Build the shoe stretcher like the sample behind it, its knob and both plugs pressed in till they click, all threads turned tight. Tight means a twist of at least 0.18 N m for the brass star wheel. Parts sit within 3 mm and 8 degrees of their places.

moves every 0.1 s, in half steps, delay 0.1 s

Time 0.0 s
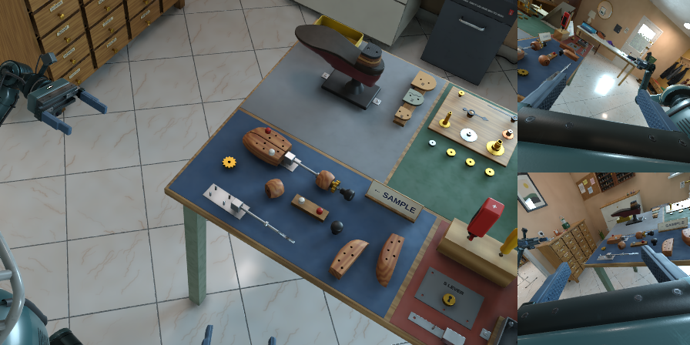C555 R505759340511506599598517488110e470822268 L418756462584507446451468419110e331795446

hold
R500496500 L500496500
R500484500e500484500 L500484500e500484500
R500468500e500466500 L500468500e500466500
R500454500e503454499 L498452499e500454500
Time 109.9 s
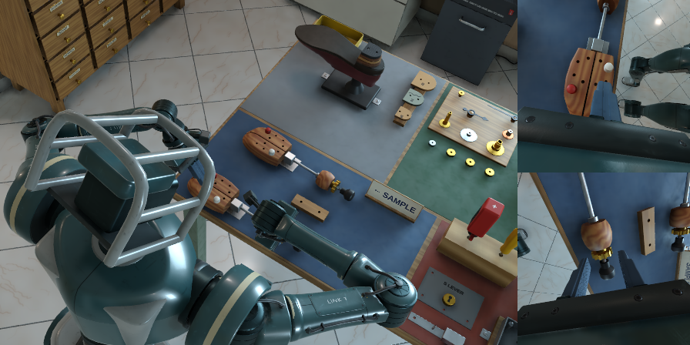C555 R532810422524591533553459574044e578754356 L485805453547582467442500419000e386778465

hold
hold
R506520502 L499514502
R511538504 L499528502
R513544506 L500534500
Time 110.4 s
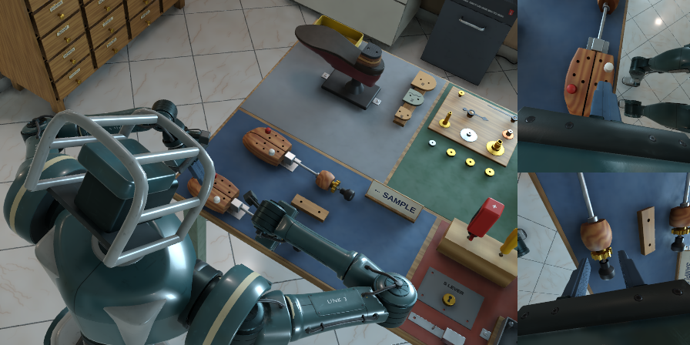C555 R533811422524591533553459574044e578754356 L485806453547582467442500419000e386779465

R509538510 L501530498
R504522506 L501522498
R503506503 L501516498
L503512499
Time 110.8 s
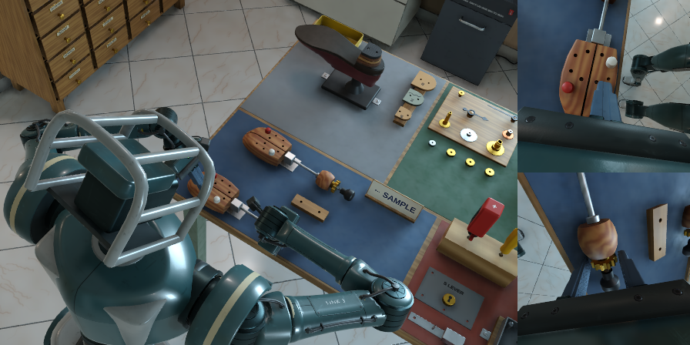C555 R535819424524591533553459574044e577758355 L485812453547582467442500419000e385781464

L503516499
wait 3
L501516498
R501502503
hold
hold
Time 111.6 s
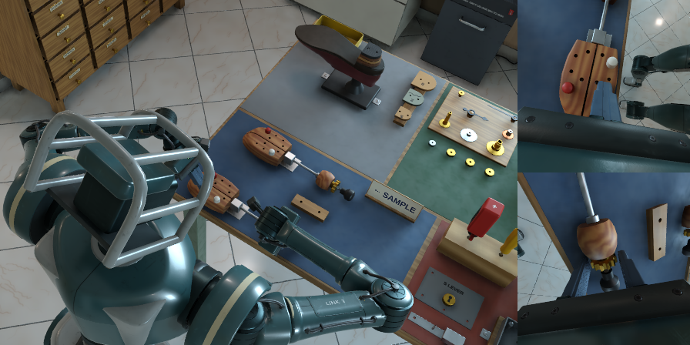C555 R535819424524591533553459574044e577758355 L485813453548581467442501419000e385781464

hold
R502500501500500500460
R502500501500500500460
R502500501500500500460
hold
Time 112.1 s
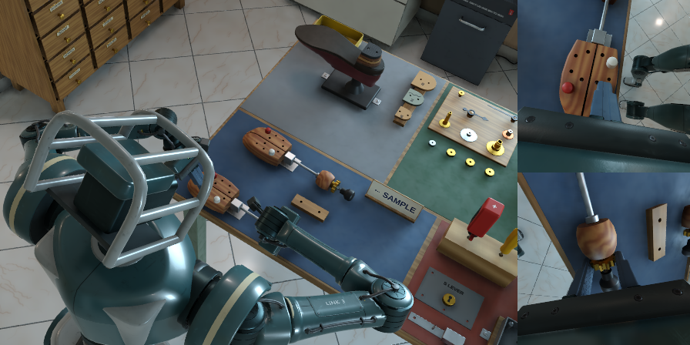C555 R535819424524591533553459574034e577758355 L485813453548581467442501419000e385781464

R500502500492500506500
R500502500480500514500
R500502500471500522500
R500502500471500524500
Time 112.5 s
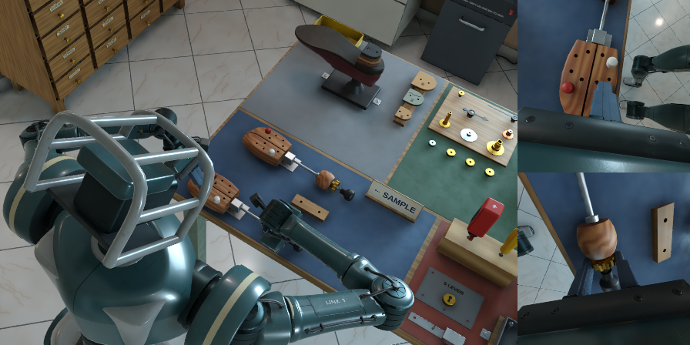C555 R535819423517595524555470578033e577757356 L485813453548581467442501419000e385781464

R500502500471500524500
R500502500469502521500
R500502500469502521500
R500502500469502523500
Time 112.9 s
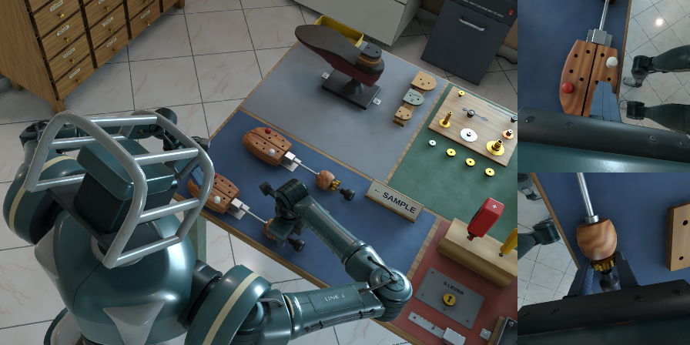C555 R535819423501600501558498582033e577755360 L485813453548581467442501419000e385781463

R500500500474502521500e492496525
R500500500480500514500
R500500500489500509500
hold
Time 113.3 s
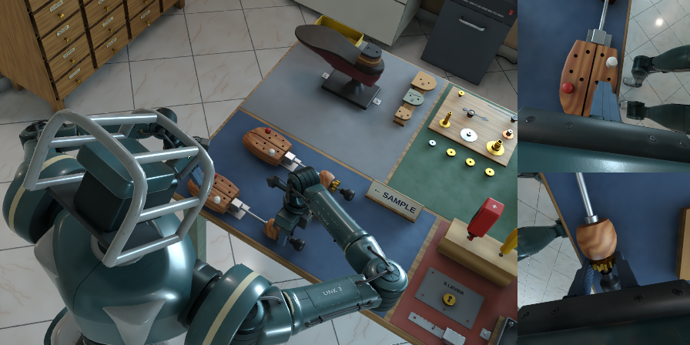C555 R535819423489598485557518580033e575755364 L485813453548581467442501419000e385780463

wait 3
R500502500
hold
hold
R498502499487502508500
R499502497477502518500
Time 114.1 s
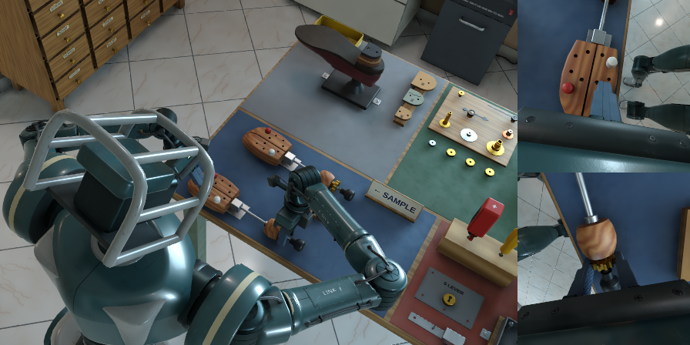C555 R534819423487597481556523579033e574755366 L485813453548581467442501419000e385780463

R498502499474502521500
R498502499475500519500
R500502500478500516500
R500500500483502511500
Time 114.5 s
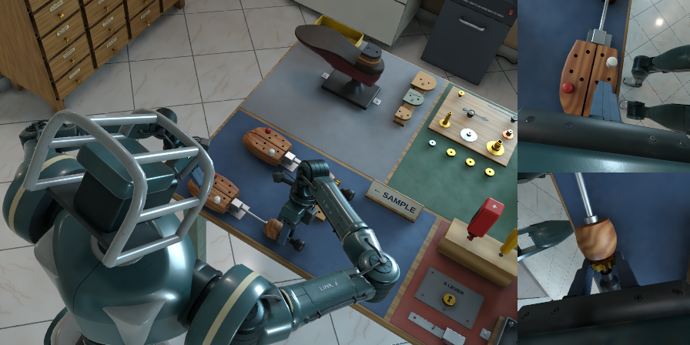C555 R534819422476591467553541575033e572757370 L485813453548581467442501419000e385780463

R500500500491502508500
hold
hold
R500502500497500501510
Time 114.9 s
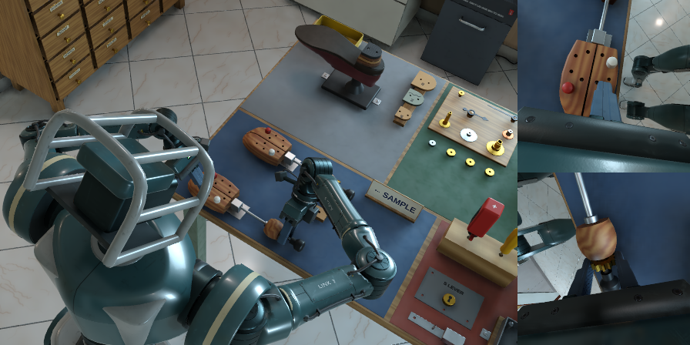C555 R534819422473589463551546572033e571757372 L485813453548581467442501419000e385780463

R500502500497500501508
hold
R504504506
R502504505501500498500
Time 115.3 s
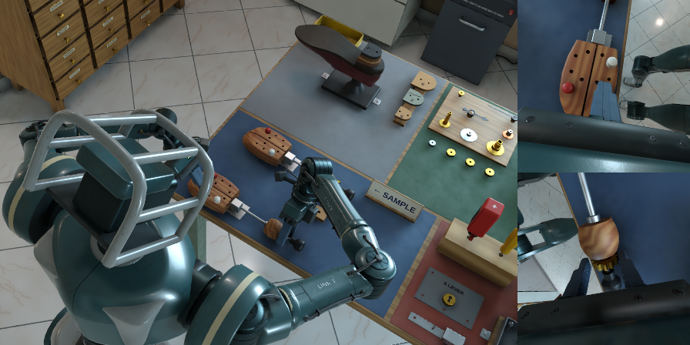C555 R534819422472588462551547572042e571757372 L485813453548581467442501419000e385780463

R504504506511500491500
R504506506522500484500
R503502503526500479500
R501502503526500479500
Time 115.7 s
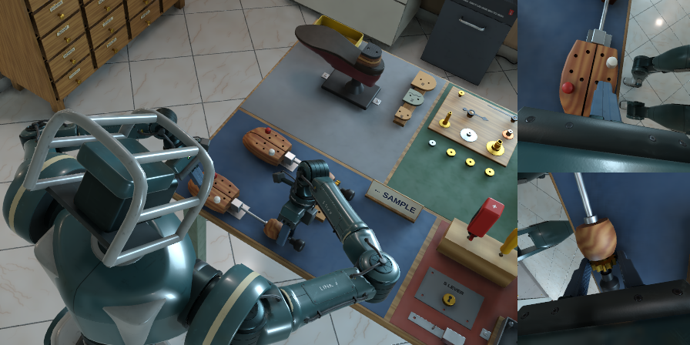C555 R534819422481595473555533577041e573756368 L485813453548581467442501419000e385780463

R503502503527500482500
R503500503525500481500
R503500503526500479500
R501500504525500483500
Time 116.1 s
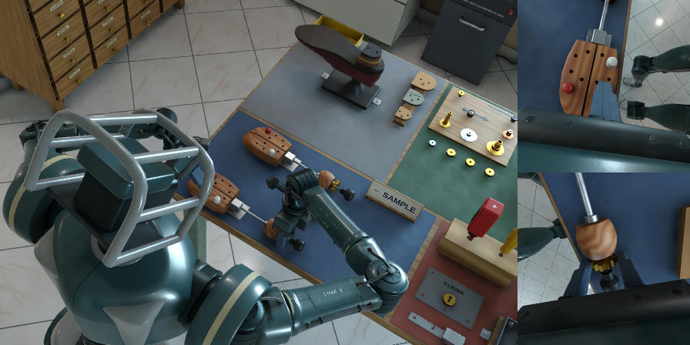C555 R534819423494599491558511581041e575755363 L485813453548581467442501419000e385780463

R501502503516500491500
R500502500
hold
hold
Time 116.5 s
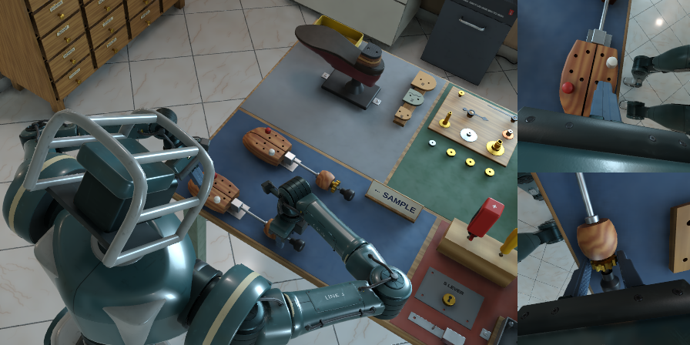C555 R534819423500600500558500581041e576754360 L485813453548581467442501419000e385780463

R501500503500500500460
hold
hold
R500502500
R500502500497500501500
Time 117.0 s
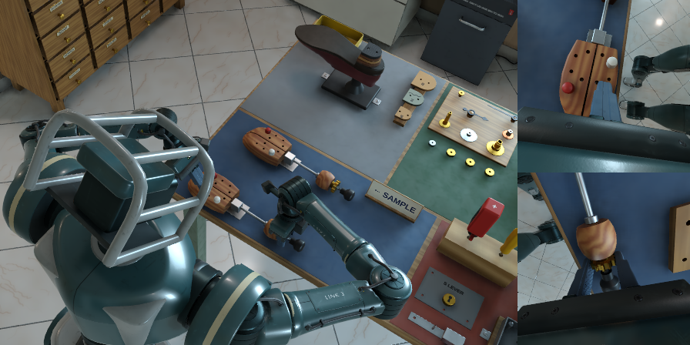C555 R535819423500600501558500581033e576754360 L485813453548581467442501419000e385780463

R500502500486500510500
R498502499475500519500
R499500497466500524500
R499500497466500526500
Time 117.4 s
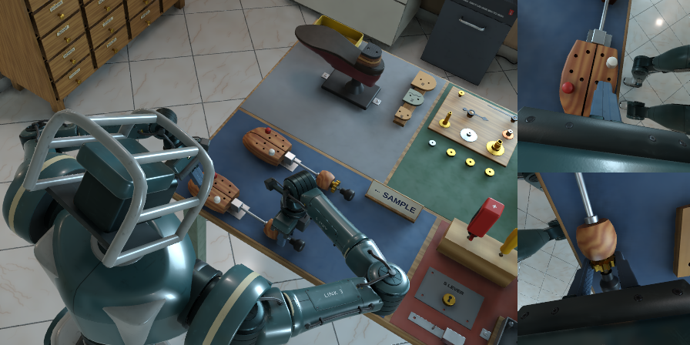C555 R534819423492599489557514581034e576755362 L485813453548581467442501419000e385780463

R500502500466502524500
R500502500469502523500
R500500500477502518500
R498500499483500513500
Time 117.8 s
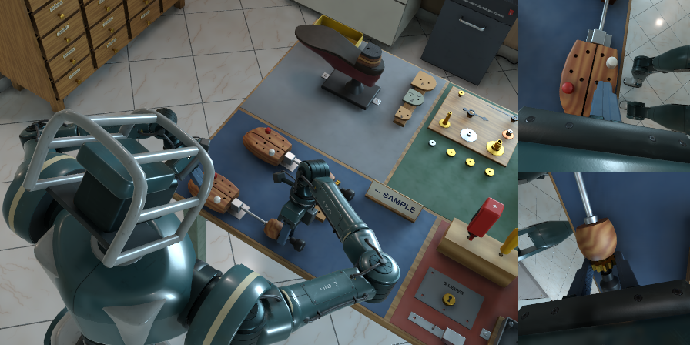C555 R534819423476591467553540575034e572757369 L485813453548581467442501419000e385780463

R500500500489500507500
hold
hold
R500500500497500501510 L493488502499500502536
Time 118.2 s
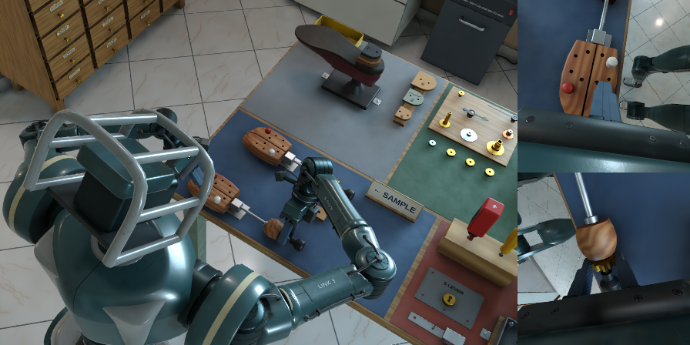C555 R534819423473589463551546573033e571758372 L485813453548581467442501419000e385780463

R500500500497500501507 L485458507
L471422524
R503502503 L457410534
R506484508 L455422533
